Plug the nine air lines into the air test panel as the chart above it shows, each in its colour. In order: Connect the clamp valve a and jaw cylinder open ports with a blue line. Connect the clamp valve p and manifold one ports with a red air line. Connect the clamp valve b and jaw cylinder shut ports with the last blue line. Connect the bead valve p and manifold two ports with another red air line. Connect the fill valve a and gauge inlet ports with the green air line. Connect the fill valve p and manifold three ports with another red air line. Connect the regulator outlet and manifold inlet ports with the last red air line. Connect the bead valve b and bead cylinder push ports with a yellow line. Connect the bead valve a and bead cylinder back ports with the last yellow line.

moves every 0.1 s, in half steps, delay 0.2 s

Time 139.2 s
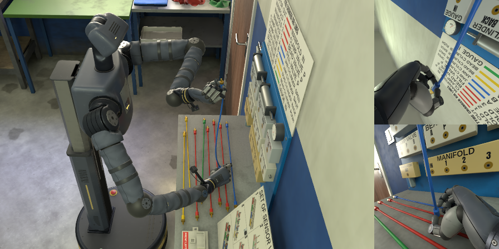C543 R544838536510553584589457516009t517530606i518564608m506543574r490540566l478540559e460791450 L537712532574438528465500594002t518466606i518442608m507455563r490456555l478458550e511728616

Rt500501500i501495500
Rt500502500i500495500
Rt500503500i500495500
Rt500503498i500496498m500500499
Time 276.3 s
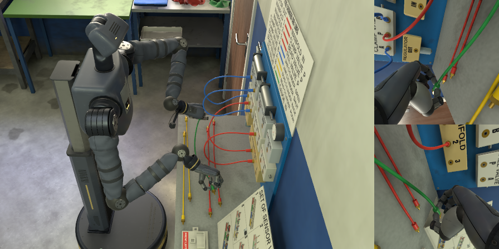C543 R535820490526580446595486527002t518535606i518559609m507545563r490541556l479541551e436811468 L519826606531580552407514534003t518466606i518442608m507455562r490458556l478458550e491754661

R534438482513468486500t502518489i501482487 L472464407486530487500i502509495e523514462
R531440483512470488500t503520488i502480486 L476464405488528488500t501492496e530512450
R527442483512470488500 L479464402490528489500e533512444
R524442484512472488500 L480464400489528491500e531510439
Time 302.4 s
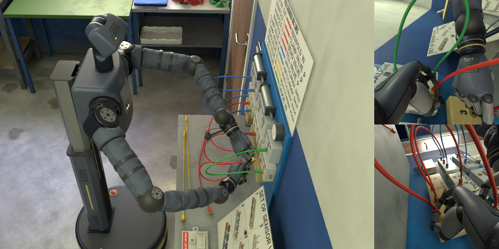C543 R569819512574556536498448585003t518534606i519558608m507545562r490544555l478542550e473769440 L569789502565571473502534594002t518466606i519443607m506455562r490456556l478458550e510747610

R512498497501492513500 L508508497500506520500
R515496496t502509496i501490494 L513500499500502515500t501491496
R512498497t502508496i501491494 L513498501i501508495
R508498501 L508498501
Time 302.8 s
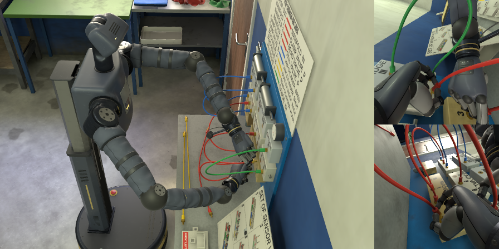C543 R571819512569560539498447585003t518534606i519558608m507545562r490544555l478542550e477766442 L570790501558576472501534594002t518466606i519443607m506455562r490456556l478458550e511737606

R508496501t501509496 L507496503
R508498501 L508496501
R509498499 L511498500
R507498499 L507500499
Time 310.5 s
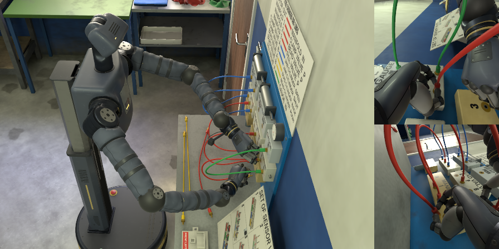C543 R570821511572558538497447585003t517533608i519557608m507545562r490544555l478542551e475768441 L575787502578558478501534594003t518466606i519442608m506455562r490457555l478458550e507760609

R499486502499494508500
R500496500500498504500l500499501
hold
hold
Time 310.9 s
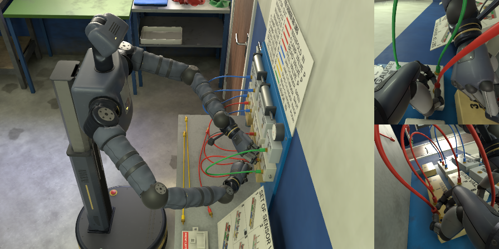C543 R569817512566563541497447585003t517533608i519557608m507545562r490544555l478543550e477764441 L575787502578558478501534594003t518466606i519442608m506455562r490457555l478458550e507760609

hold
hold
hold
hold
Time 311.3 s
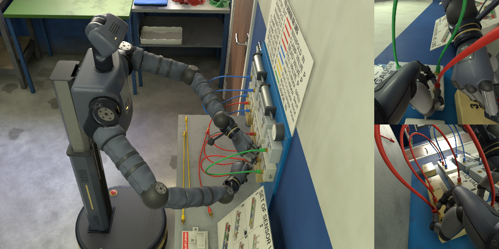C543 R569817512565563542498447585003t517533608i518557608m507545562r490544555l477542551e477764441 L575787502578558478501534594003t518466606i519442608m506455562r490457555l478458550e507760609

hold
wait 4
R510500502499498502500
R519498502498498504500
R519498502498498504500i502491495r500500501
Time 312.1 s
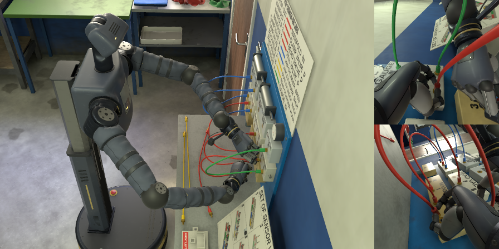C543 R570817512565564542497447585003t517533608i518557608m507545562r490544555l477542551e478764441 L575787502578558478501534594003t518466606i519442608m506455562r490457555l478458550e507760609

R513498501
R509500499
R509498499
R509498499
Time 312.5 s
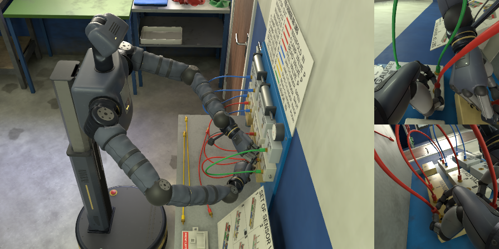C543 R573817512563565542498447585003t517533607i519557608m507545562r490543556l477542551e480763443 L575787502578558478501534594003t518466606i519442608m506455562r490457555l478458550e507760609

R508498501500502500500
R505496498501506494500
R502494496500510485500t501512493e483510488
R502496496499512482500t501514492i502489494l501500500
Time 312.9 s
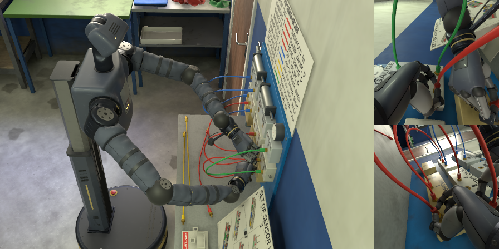C543 R574817512565564541498447585003t518533607i519557608m507545562r490543556l477542551e480763444 L575787502578558478501534594003t518466606i519442608m506455562r490457555l478458550e507760609

R502498496501510483500i501490494r500500499
R501496498502508486500t500511494i500492496
R502498501500506489500
R503498499499504493500
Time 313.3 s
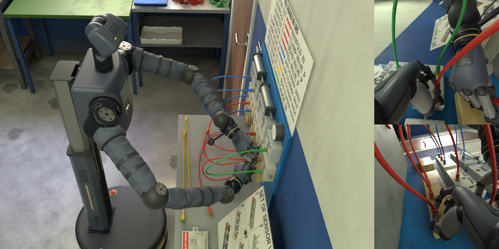C543 R574816511575555536498447585003t518533607i519557608m507545562r490543556l478542551e476767442 L575787502578558478501534594003t518466606i519442608m506455562r490457555l478458550e507760609

Rt501512493i501489494
Rt501514492i501487493
Rt502516490i502486491
Rt502518489i503484490
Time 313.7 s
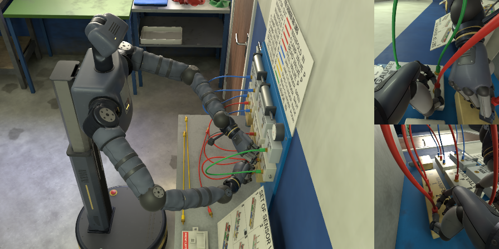C543 R574815511578553535498448585002t518534607i519557608m507545562r490543555l478542551e475769442 L575787502578558478501534594003t518466606i519442608m506455562r490457555l478458550e507760609

R504502502t502521486i504482487
R506502501
R511500500
R515500500
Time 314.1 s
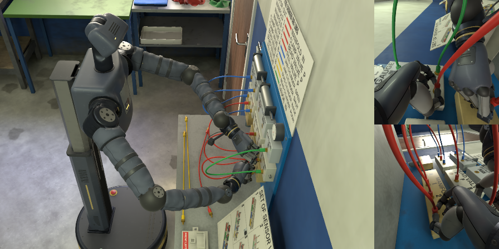C543 R574815511578553535498447585002t518534607i519557608m507545562r490543555l478542551e475769442 L575787502578558478501534594003t518466606i519442608m506455562r490457555l478458550e507760609

R515500500t502516491i503485491 Lt500488494i502511494
Rt501505497i501495497 Lt500496498i501504498
Rt500499500i500501500 Lt500501500i500499500
Rt499497500i500502500 Lt500503501i498498500
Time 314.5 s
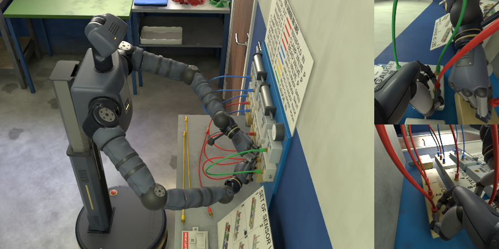C543 R576815510578553535497447585002t519534606i518557608m507545562r490543555l478542551e476769443 L575787503578558478501534594003t518466606i520442608m506455562r490457555l478458550e507760609

Rt499496501i500504500 Lt500504501i499496500
Rt500495500i500505500 Lt500504502
Rt500498500i500505500m500499502r500499502l500499501 Lt500501500i500497500
Ri499503500m500499507r500498504l500499504 L498498499t500500499m500501503r500502502l500502502
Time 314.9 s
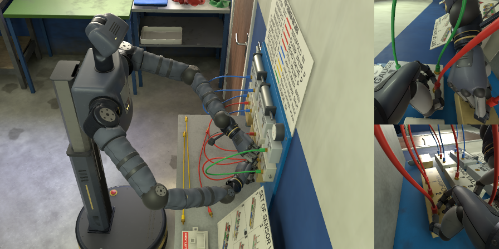C543 R577815510577553535498448585008t518530607i519561608m507545562r490543555l478542551e477769443 L576787503578559478501534594008t518470607i519438608m506455562r490457555l478458550e507760609

R497500501m500498507r500496505l500499503 L498500499i499499500m500502507r500501504l500501503
R485504504502504496500t500501500m500499507r500498506l501499505 L488504497500500496500i499499500m500501509r500502507l501502506
R472508505501506492500m499500506r500499504 L480506496499498491500t499500500m500501507
R468506504499504491500r500499503l500500503 L477502499499496491500m500499505r500500504l501502504
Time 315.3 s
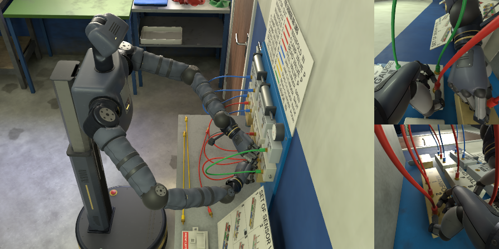C543 R576816511578552534498447585009t518530606i518564608m507543569r490540561l478540555e475770443 L575787502579558478501534594008t518470606i518437608m506457568r490458559l478459553e507761609

R476500500500502496500r500500502l500500502 L478498499m500500503r500500502l501501503
R487500501r500500502 L487500501r500500502
R496500500m500500501l501500501 Lr500500502l500500502
Rr500500502l501500501 Lm500500501r500500502
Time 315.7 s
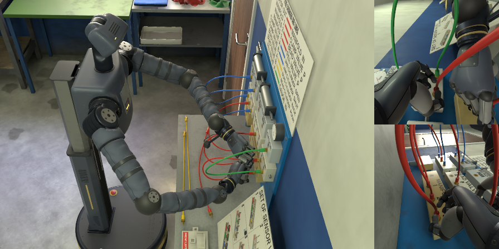C543 R570816511581549532498447585009t518530606i518564608m506543573r490540564l478540558e470773440 L570788502581554479501534594008t517470606i518436608m506457573r490459564l479461558e505766610

Rt500504500i501496500l501499501 Lt500496500i500505500r500501502
Rt500505500i501495500l500499501 Lt500495500r500501501
Li500505500
R499500502i500495500r500501500 Li500504500
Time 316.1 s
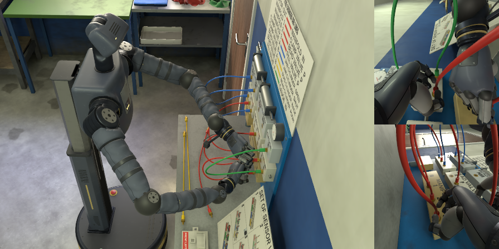C543 R571816511581549532498447585004t518533606i518561608m506543574r490540566l479539559e470772440 L571788502581555479501534594004t517467606i518439608m506457574r490459566l478461559e505766610

hold
Rt500501500 Lt500499500
Rt500502500 Lt500498500i500501499
Rt500498500 Lt500501499i500503498
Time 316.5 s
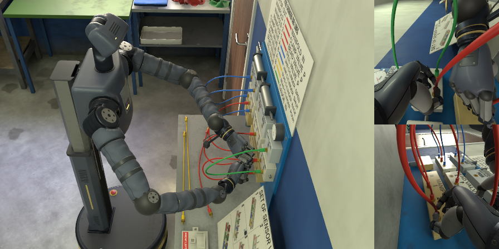C543 R570816511581549532498447585000t518535606i518557608m506543574r490540566l478539559e470773440 L570788502581555479501534594000t517465606i518442608m506457574r490460566l478461559e505766610

Rt500502498i501495498m500500499r500500499l500500499 Lt500496497i501507496m500499498r500500498l501499499
Rt500502500i500499500m500501500r500499500l501500500 Lt501492495i502510495m500500497r500500497l501500497
R502500501t500503498i500497498r500500499 Lt501490495i502510495m500500497
R506500501t500502500i500501500m500500501r500500501 L506498501m500500497r500500497l501500497
